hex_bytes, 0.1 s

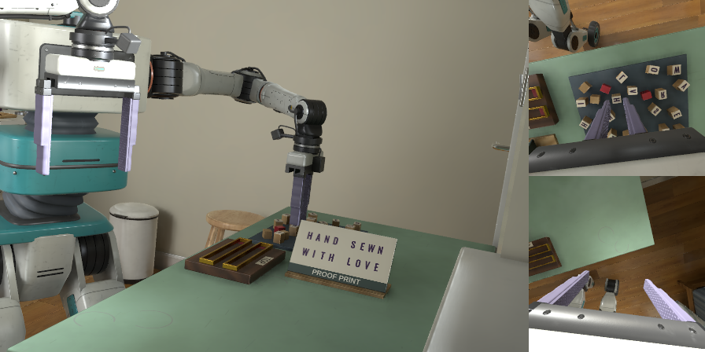R -262 191 1004, 0 100 0, -73 0 -68, 128. L 123 367 1528, 0 100 0, 41 0 91, 30. Base. Camera 418, 2 17 98, 99 -11 0

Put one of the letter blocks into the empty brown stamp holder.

8008008008008008000007FE800846800800800C39800800800
